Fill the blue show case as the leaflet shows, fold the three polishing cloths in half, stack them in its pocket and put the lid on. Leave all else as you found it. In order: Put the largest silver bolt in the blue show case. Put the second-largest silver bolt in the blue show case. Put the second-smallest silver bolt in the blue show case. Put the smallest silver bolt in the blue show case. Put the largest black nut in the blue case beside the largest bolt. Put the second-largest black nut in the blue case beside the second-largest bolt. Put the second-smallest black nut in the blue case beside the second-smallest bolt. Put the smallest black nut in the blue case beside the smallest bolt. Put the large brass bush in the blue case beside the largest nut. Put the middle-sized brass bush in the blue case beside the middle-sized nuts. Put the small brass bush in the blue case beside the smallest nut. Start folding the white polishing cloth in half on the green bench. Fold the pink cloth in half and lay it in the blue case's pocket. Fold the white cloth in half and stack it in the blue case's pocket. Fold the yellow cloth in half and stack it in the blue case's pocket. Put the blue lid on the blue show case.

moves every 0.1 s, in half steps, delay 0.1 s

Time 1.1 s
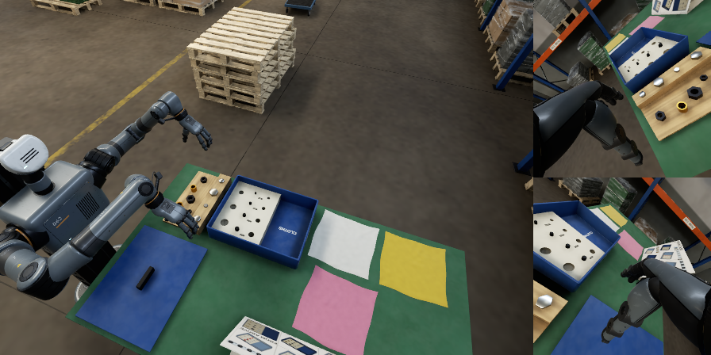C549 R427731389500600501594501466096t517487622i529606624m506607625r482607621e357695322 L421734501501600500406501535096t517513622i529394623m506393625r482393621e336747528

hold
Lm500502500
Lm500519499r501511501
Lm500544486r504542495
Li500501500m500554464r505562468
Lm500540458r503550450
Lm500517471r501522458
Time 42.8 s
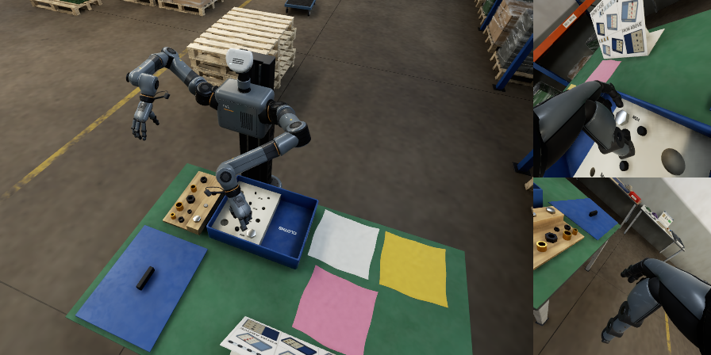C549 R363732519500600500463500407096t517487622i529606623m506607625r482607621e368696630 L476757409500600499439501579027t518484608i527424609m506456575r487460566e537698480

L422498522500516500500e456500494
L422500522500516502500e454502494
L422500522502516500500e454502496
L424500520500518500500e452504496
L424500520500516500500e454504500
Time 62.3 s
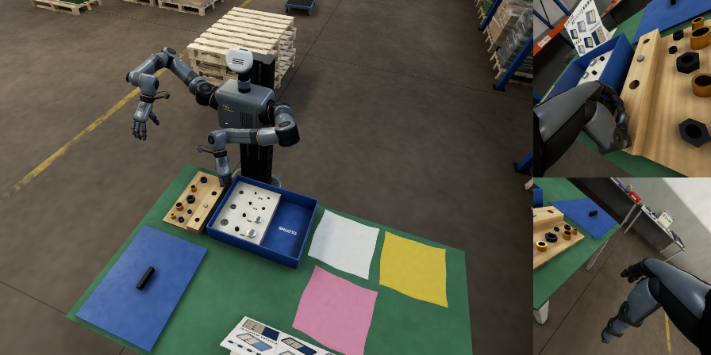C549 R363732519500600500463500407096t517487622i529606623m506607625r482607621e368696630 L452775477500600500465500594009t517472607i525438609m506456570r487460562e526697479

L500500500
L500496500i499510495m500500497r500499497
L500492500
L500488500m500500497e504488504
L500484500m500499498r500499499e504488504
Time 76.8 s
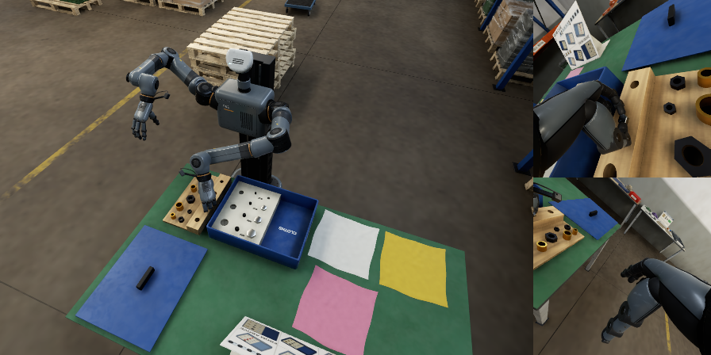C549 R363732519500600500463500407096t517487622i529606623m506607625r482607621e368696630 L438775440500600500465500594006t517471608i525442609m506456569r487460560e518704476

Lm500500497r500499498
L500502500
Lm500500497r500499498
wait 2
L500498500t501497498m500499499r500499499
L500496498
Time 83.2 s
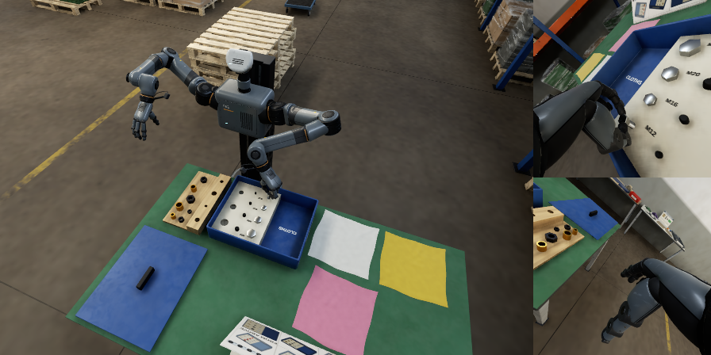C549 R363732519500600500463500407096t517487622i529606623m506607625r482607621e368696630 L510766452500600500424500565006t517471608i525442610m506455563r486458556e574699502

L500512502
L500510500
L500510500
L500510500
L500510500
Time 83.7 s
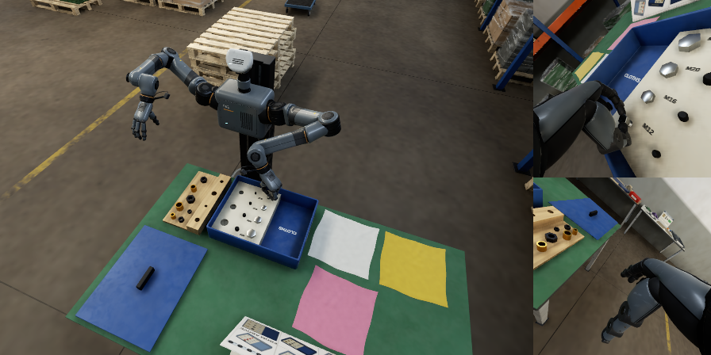C549 R363732519500600500463500407096t517487622i529606623m506607625r482607621e368696630 L510769452500600500424500565006t517471608i525442610m506455563r486458556e574700502

L500510500
L500510500
L502506500
L502504500
L500504500i500508495
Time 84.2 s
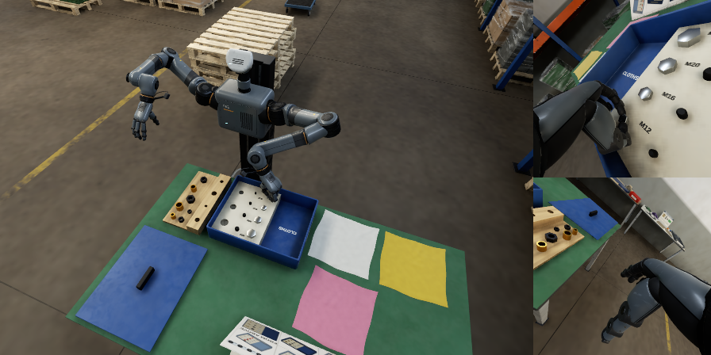C549 R363732519500600500463500407096t517487622i529606623m506607625r482607621e368696630 L510772452500600500424500565006t517471608i525443610m506455563r486458556e574701501

L500504500
L500504500
hold
hold
hold
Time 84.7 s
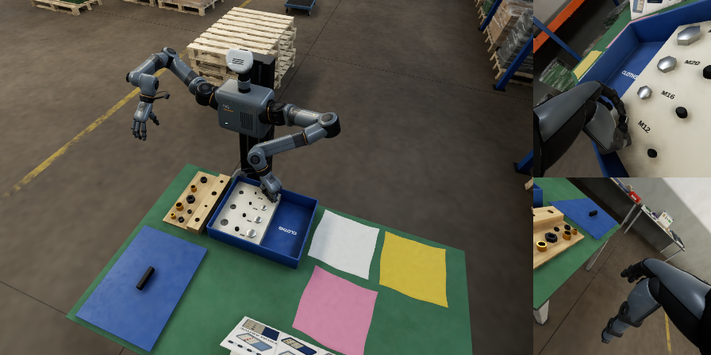C549 R363732519500600500463500407096t517487622i529606623m506607625r482607621e368696630 L510773452500600500424500565006t517471608i525443610m506455563r486458556e574701501

Lt500499499i499504497
Lt500499500i500501500
Lt500501500i500499500
Lt500502500i500498500
L502500500t500503500i500498500
Lt500503500i500497500
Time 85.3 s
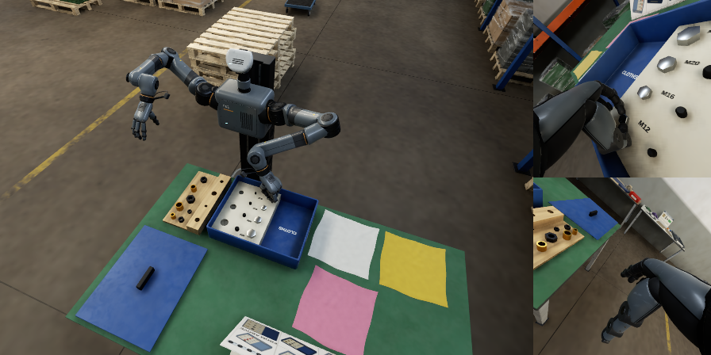C549 R363732519500600500463500407096t517487622i529606623m506607625r482607621e368696630 L510773452500600500424500565009t517473608i525441610m506455563r486458556e574701501

Lt501505499i501492499m500501504r500501504
Lt500502499m500502507r500502506
Lt500499500i500496500m500502507r500502508
Lt500497500i500499500m500500506
Lm500499505r500500504
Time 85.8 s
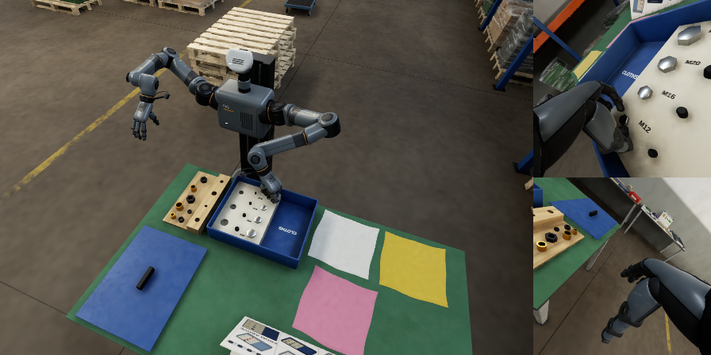C549 R363732519500600500463500407096t517487622i529606623m506607625r482607621e368696630 L510773452500600500424500565016t517477607i526433609m506457570r487460562e574701501

hold
hold
L500492500
L500484500
L500476500
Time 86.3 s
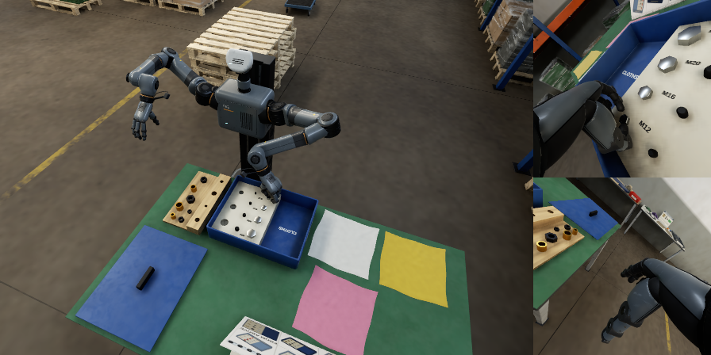C549 R363732519500600500463500407096t517487622i529606623m506607625r482607621e368696630 L510772452500600500424500565014t518475607i526433609m506456574r487460566e574701501

L500470500
L498466500
L496460500
L490458498
L482460498
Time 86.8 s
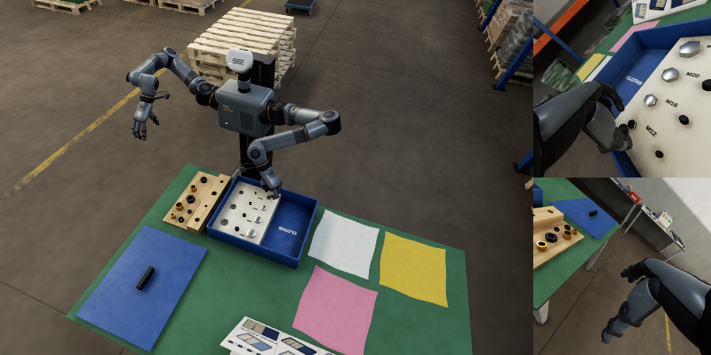C549 R363732519500600500463500407096t517487622i529606623m506607625r482607621e368696630 L510764452500600500424500565014t518475607i526433609m506456574r487460566e575699503

L478466498
L476474498
L478480498
L484486498
L492492498
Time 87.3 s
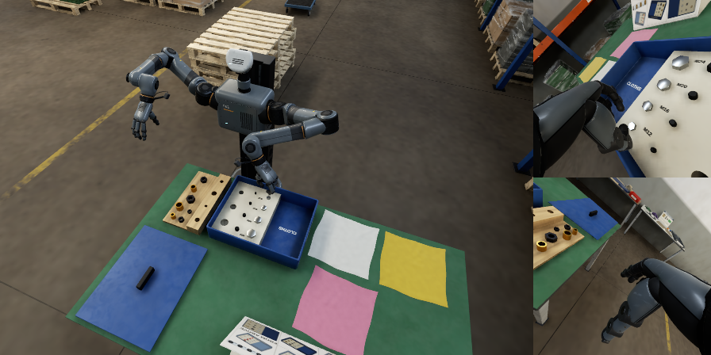C549 R363732519500600500463500407096t517487622i529606623m506607625r482607621e368696630 L504755452500600500424500565014t518475607i526433609m506456574r487460566e571697500

hold
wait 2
Lt500500501i500499502
Lt499506508i500491510
Lt499519515i502477516
Lt499532513i502470512
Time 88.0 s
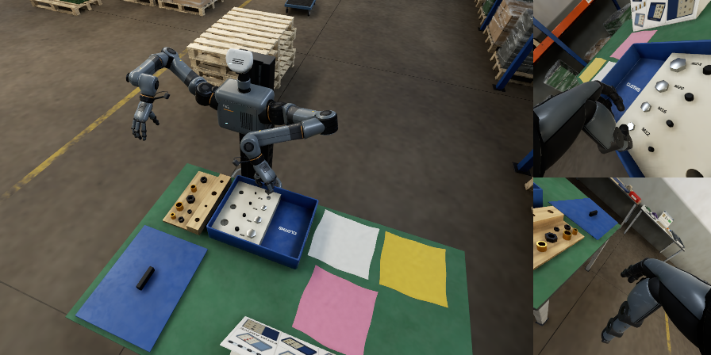C549 R363732519500600500463500407096t517487622i529606623m506607625r482607621e368696630 L503754452500600500424500565017t517476610i526430613m506456574r487460566e570696499

Lt500529506i502476504
Li501486498
Lt501508498
hold
hold
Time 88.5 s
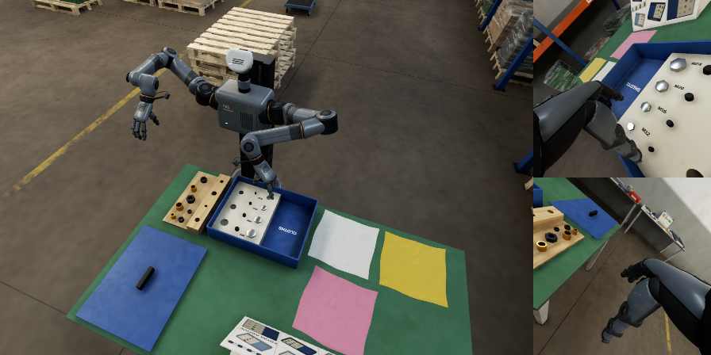C549 R363732519500600500463500407096t517487622i529606623m506607625r482607621e368696630 L503754452500600500424500565069t517511622i529396624m506456574r487460566e570697499

hold
hold
hold
L488500500t500495501i500501500e488490494
L476500502500502500500t500487502i500506501
L464500500500506500500t500482501i499511501
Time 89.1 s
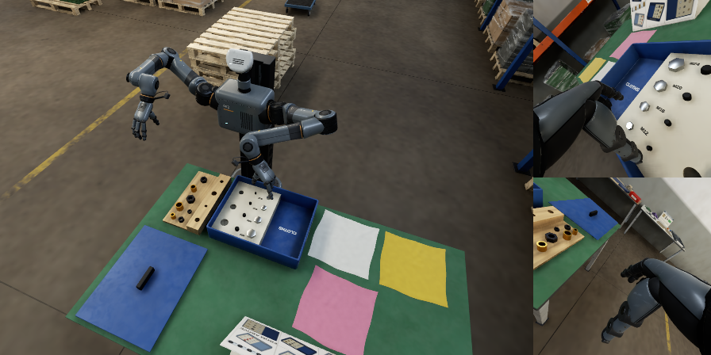C549 R363732519500600500463500407096t517487622i529606623m506607625r482607621e368696630 L502754452500600500424500565068t517510622i529396624m506456574r487460566e569696498

L456500500500508500500t500485501i499515501
L448502502500508500500t500488500i499513500
L442502502500508500500t500491500i499512500
L432500502500510500500t500492500i499511500
L424500502500512500500t500494500i500501500
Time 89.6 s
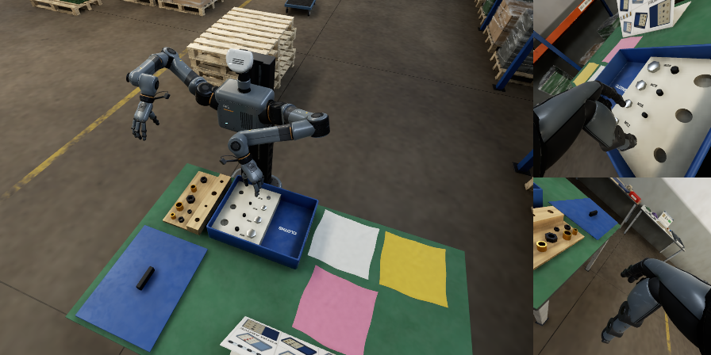C549 R363732519500600500463500407096t517487622i529606623m506607625r482607621e368696630 L488755452500600500429500571036t517488624i527417625m506456574r487460566e559694491

L420502502500512500500t500491499i500503500m500500498r500500498
L420502502500512500500t500499500i500504500m500500501r500500501e434492474
L420500502500512502500t500502500i500504500m500500501r500500501e434492478
L420500502500512502500t500497500i499508499m500500499r500500499e434494482
L420500502500512502500t500501500i500501500m500500501r500500501e434500484
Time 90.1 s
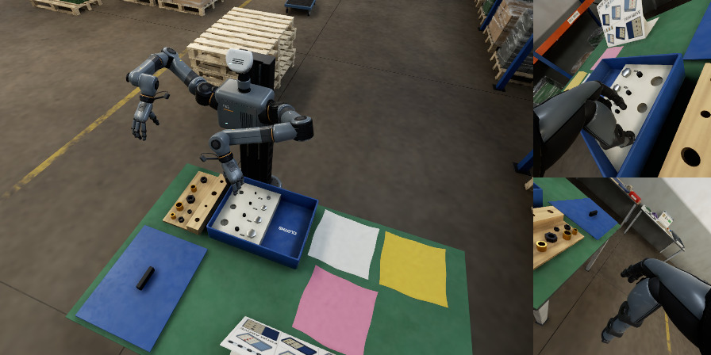C549 R363732519500600500463500407096t517487622i529606623m506607625r482607621e368696630 L466755453500600500438500578028t517483623i526423625m506456575r487460566e541693483

L420500502500512500500m500500501r500500501
L422500502500512500500m500500501r500500501
L422502502500512502500
L420502502500514502500
L420500502498514502500e432504502
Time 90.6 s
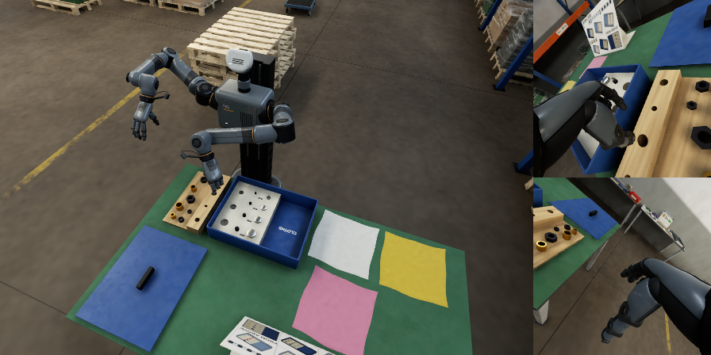C549 R363732519500600500463500407096t517487622i529606623m506607625r482607621e368696630 L443755453501600501447499585028t517484623i526424625m506456575r487460567e522694480

L420500502498512502500e432502506
L422504502500512500500e434508508
L432518500500510500500e444518506
L446532500498508502500e454522504
L464542500e466522502
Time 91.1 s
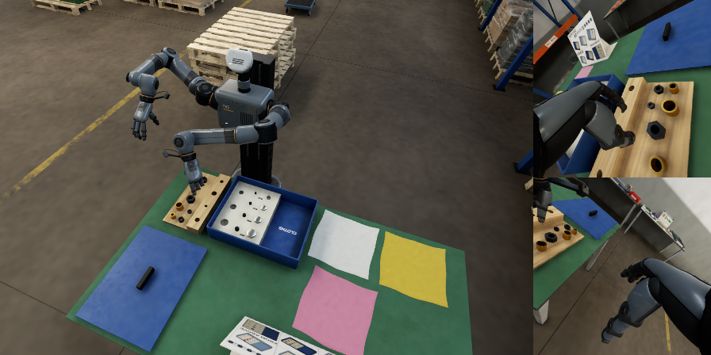C549 R363732519500600500463500407096t517487622i529606623m506607625r482607621e368696630 L423758454501600501457500590028t517484623i526424625m506456575r487460567e504697481

L480546500e478522500
L488540500
L492532502
L496526500
L496518500
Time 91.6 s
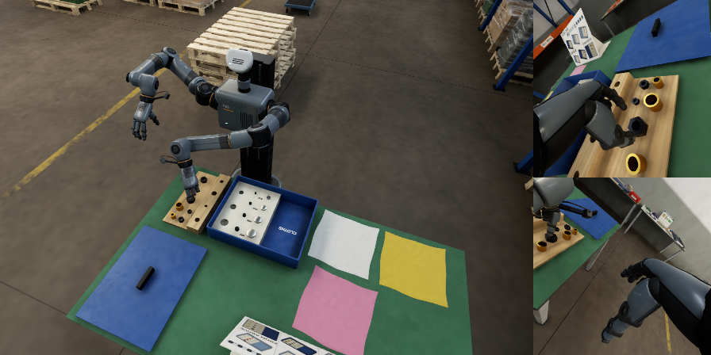C549 R363732519500600500463500407096t517487622i529606623m506607625r482607621e368696630 L418769454500600500458500591028t517484623i526424625m506456575r487460567e497702481

L498508500
hold
hold
L500504500500502500500
L500510500500506500500
L500514502
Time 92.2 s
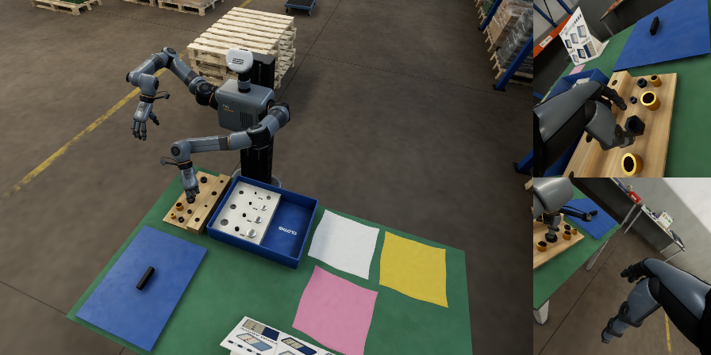C549 R363732519500600500463500407096t517487622i529606623m506607625r482607621e368696630 L417771454500600500458500591028t517484623i526424625m506456575r487460567e496704481

L500516500500504500500
L500518500
L500518500
L500516500
L502514500
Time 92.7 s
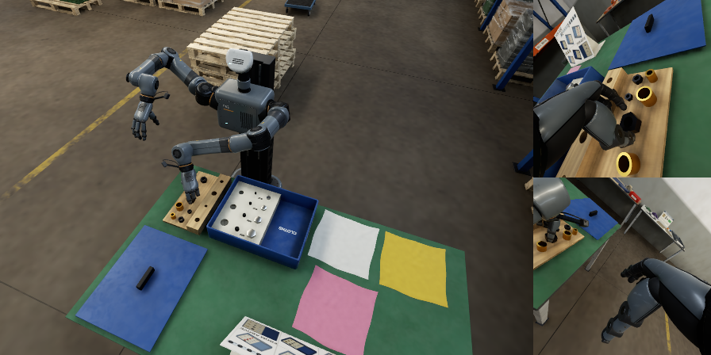C549 R363732519500600500463500407096t517487622i529606623m506607625r482607621e368696630 L417775454500600500461500592028t517484623i526424625m506456575r487460567e496706480

L502510500
L500508500
hold
hold
hold
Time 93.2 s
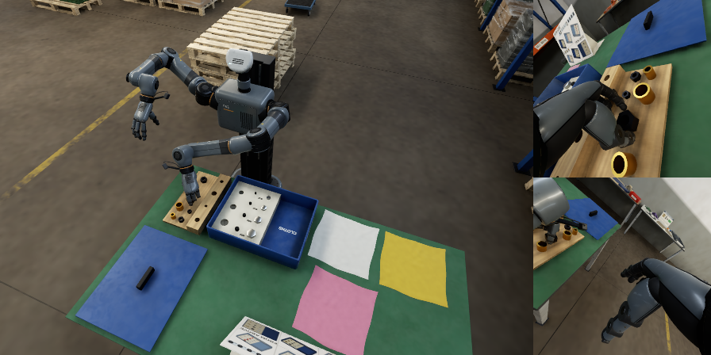C549 R363732519500600500463500407096t517487622i529606623m506607625r482607621e368696630 L417778454500600500461500592028t517484623i526424625m506456575r487460567e496707480

Lt500495500i500505500
hold
Lt500495500i500505500
Lt500501500i500505500
Li500505500
Lt500498500i500503500
Lt500491499i499507498m500500498r500500498
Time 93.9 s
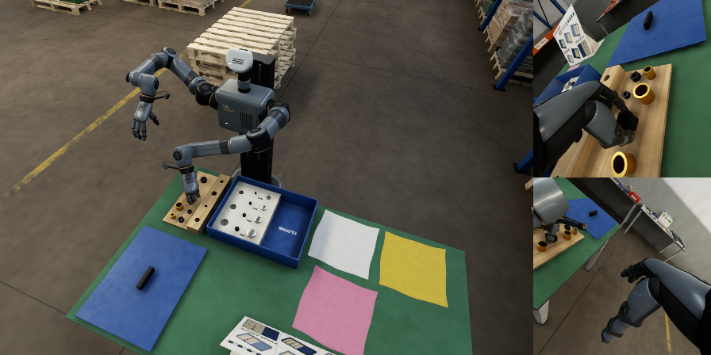C549 R363732519500600500463500407096t517487622i529606623m506607625r482607621e368696630 L417778454500600500461500592022t517481624i526431625m506456575r487460567e496707480

Lt501485497i499512496m500500497r500500497
Lt501484497i499514496m500500497r500500497
Lt502483497i499515496m500500497r500500497
Lm500500497r500500497
Li499516495m500500497r500500497
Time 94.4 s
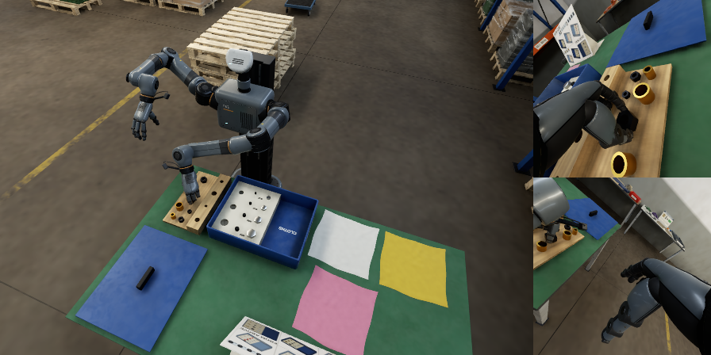C549 R363732519500600500463500407096t517487622i529606623m506607625r482607621e368696630 L417778454500600500461500592018t515478623i525432625m506456571r487460563e496707480

Lm500500497r500500497
hold
L500496500t504485497m500500497r500499497
L500490500
L502484500m500500497
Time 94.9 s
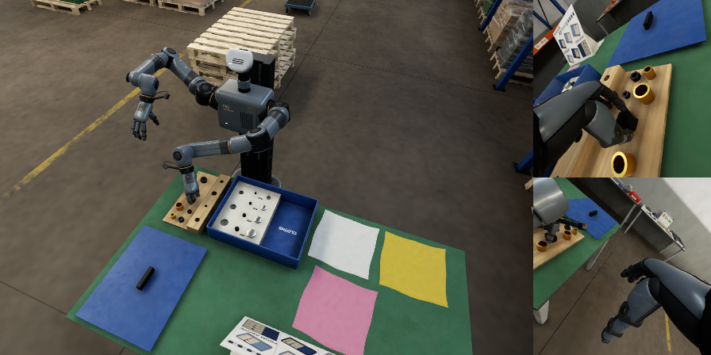C549 R363732519500600500463500407096t517487622i529606623m506607625r482607621e368696630 L417778454500600500461500592018t516478624i525432625m506456567r487459559e496707480

L502482500r500499499
L500478500e502484504
L500470500
L500464500
L500458500
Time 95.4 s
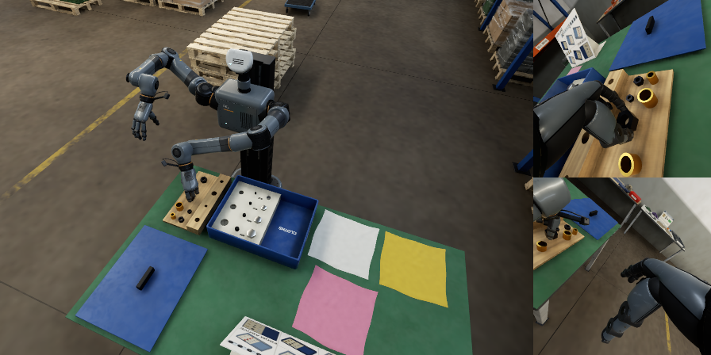C549 R363732519500600500463500407096t517487622i529606623m506607625r482607621e368696630 L417772454500600500461500592018t516478624i525432625m506456564r487458557e497704481

L500450500
L506446496500498500500
L516444488
L532450476500496500500e530476498
L550468464502492500500e542476496
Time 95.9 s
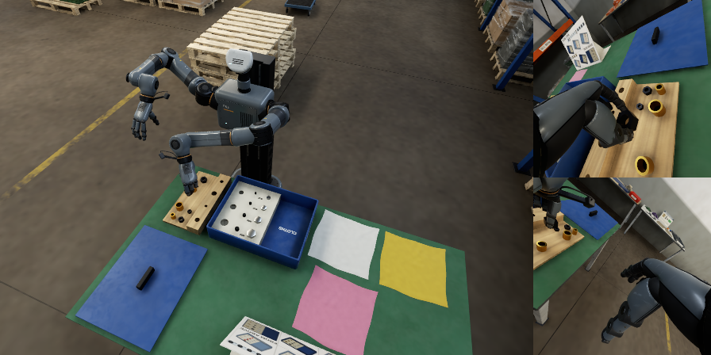C549 R363732519500600500463500407096t517487622i529606623m506607625r482607621e368696630 L419759452500600500461500592018t516478624i525432625m506456564r487458557e500699481

L560484458502490500500e548488492
L564494454500492500500e550498490
L564500452500492500500e550500492
L564500452500490500500
L564500454500490498500
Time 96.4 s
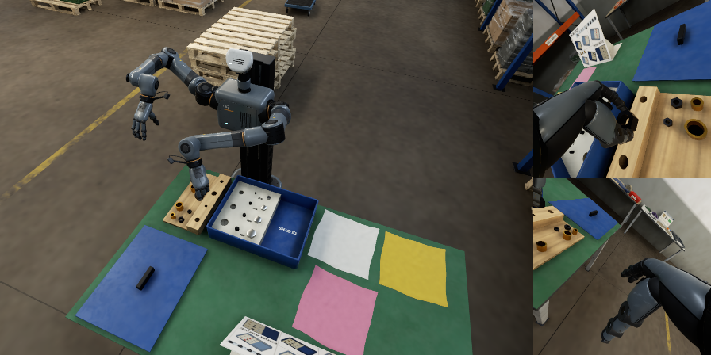C549 R363732519500600500463500407096t517487622i529606623m506607625r482607621e368696630 L434755441500600501454499589018t516478624i525432625m506456564r487458557e513696479

L564500454500492498500
L564498454498492500500
L564500454498490500500e540498502
L564500454500490500500
L562498452500490500500
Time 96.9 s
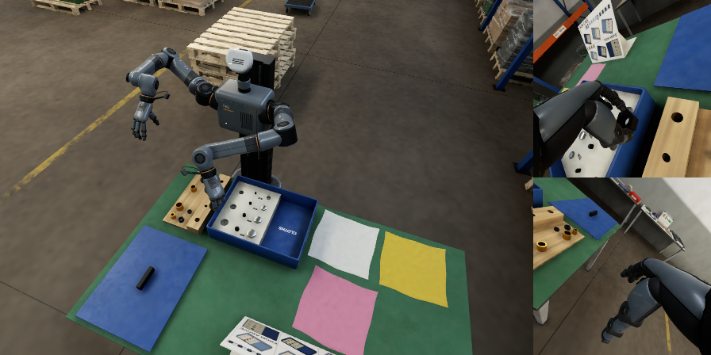C549 R363732519500600500463500407096t517487622i529606623m506607625r482607621e368696630 L452755428500600500446500584018t516478624i525432625m506456564r487458557e525697479

L562498454500492500500
L560500456500492500500
L558500458498492500500
L552500462498492500500e522500504
L542508470500494500500e514500502
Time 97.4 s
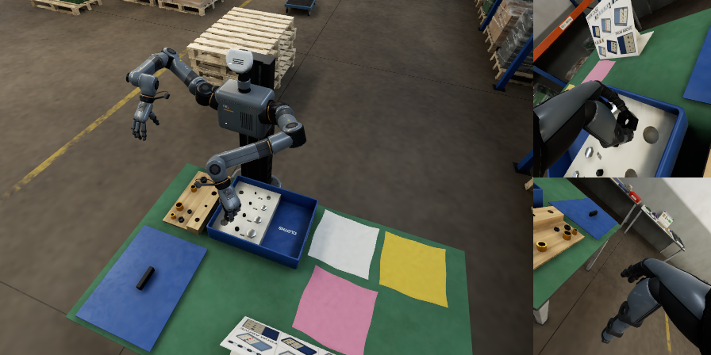C549 R363732519500600500463500407096t517487622i529606623m506607625r482607621e368696630 L469755415500600500439500579018t516478624i525432625m506456564r487458557e534699479

L530518478500496500500
L520528486
L508528494
L500524500
L500518502
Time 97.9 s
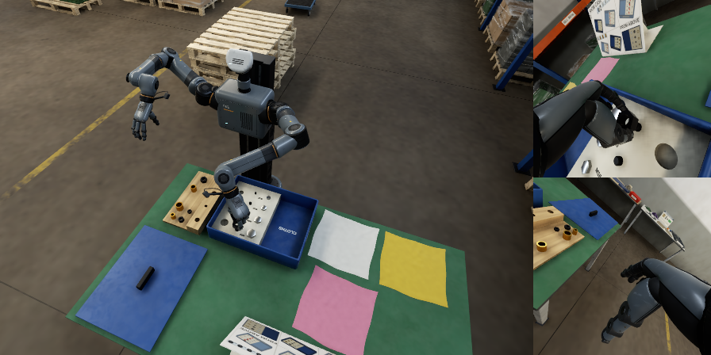C549 R363732519500600500463500407096t517487622i529606623m506607625r482607621e368696630 L476760409500600500436499577018t516478624i525432625m506456564r487458557e537700479

L500510502
hold
hold
hold
Lt504484496m500499499r500499500
L498500500
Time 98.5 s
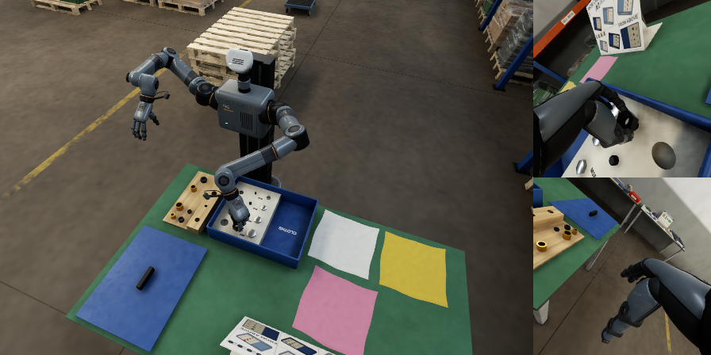C549 R363732519500600500463500407096t517487622i529606623m506607625r482607621e368696630 L476763409500600500436500577018t516478624i525432625m506456564r487458557e537702479

hold
L498502500
L500504502
L500506502
L500506500
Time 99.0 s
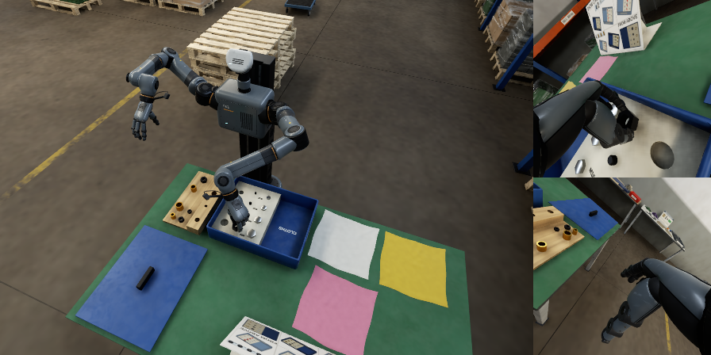C549 R363732519500600500463500407096t517487622i529606623m506607625r482607621e368696630 L476764410500600500436500577019t517478623i525432625m506455563r486457557e536702478

L500504500
L500504500
L500504502
L500506502
L500506500
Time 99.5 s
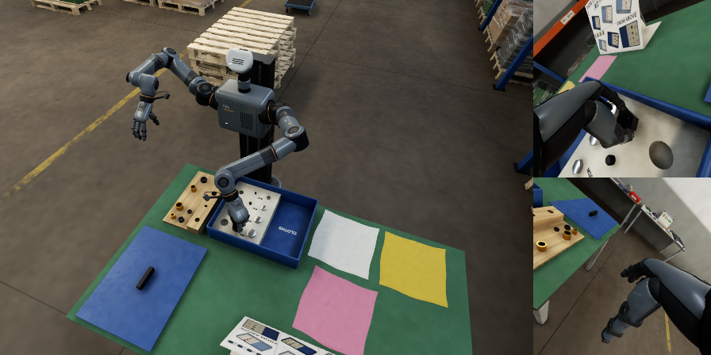C549 R363732519500600500463500407096t517487622i529606623m506607625r482607621e368696630 L476765410500600500437500577019t517478623i525432625m506455563r486457557e536703478

L500504500
L500504500
L500504500
L500504500
L502504502
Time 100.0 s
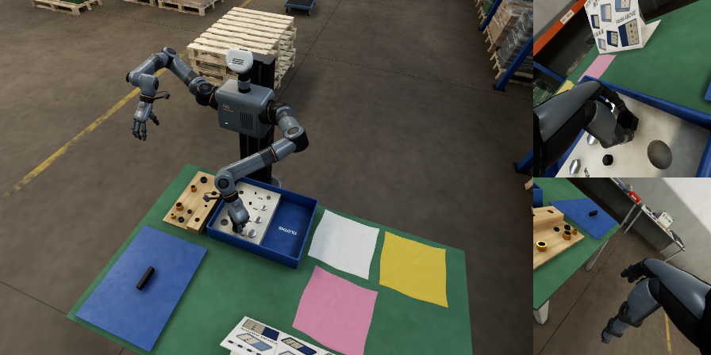C549 R363732519500600500463500407096t517487622i529606623m506607625r482607621e368696630 L476767409500600500436499577019t517478623i525432625m506455563r486457557e536703478

L502504502
L500502500
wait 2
Lt501488498i499511497
Lt501496499i500504499
Lt500501500i500499500
Lt500501500i500499500
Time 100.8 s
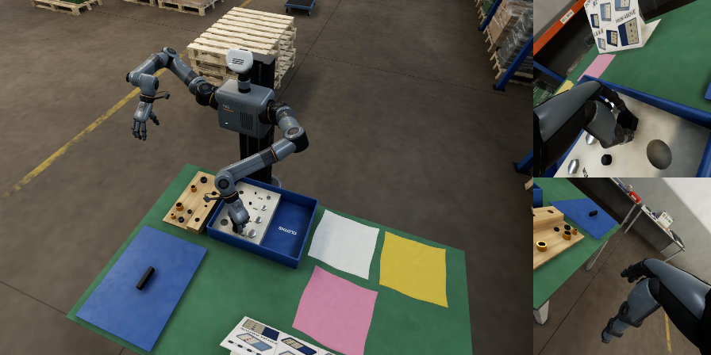C549 R363732519500600500463500407096t517487622i529606623m506607625r482607621e368696630 L476768410500600500436500577020t517479623i525431625m506455563r486457557e536704478

Lt500502500i500499500
Lt500502500i500498500
Lt501504500i501496500
hold
Lt500501500i500497500m500501505r500502504
Lm500502507r500501505
Lt499499500m500502507r500501505
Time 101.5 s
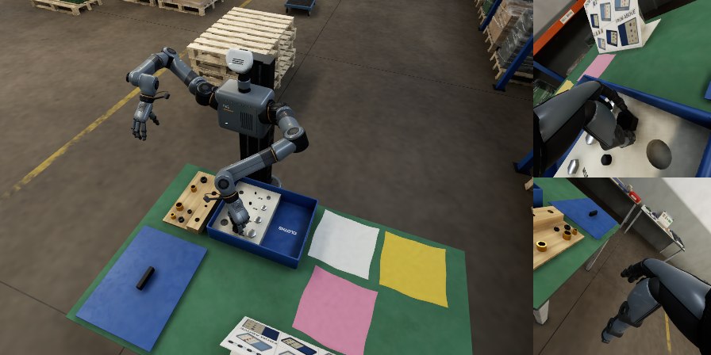C549 R363732519500600500463500407096t517487622i529606623m506607625r482607621e368696630 L476768410500600500436500577027t517484623i526426625m506456566r487458559e536704478

Lm500500506r500501505
Lm500499505r500501504
Lr500501503
hold
Lr500500501
L500492500r500500501
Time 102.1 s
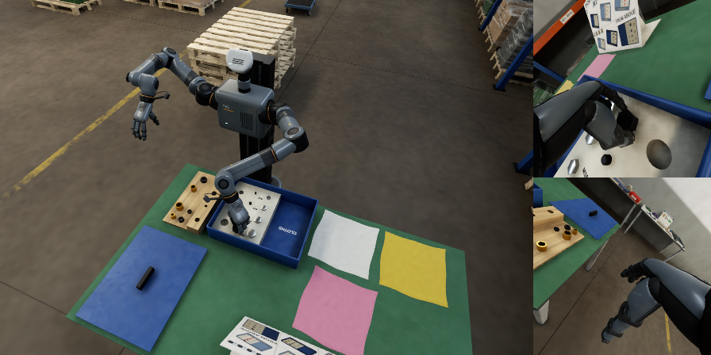C549 R363732519500600500463500407096t517487622i529606623m506607625r482607621e368696630 L476768410500600500436500577026t517483623i526425625m506456575r487460566e536704478

L500480500
L500470500
L500464502e498482504
L496458510e498476506
L488456520
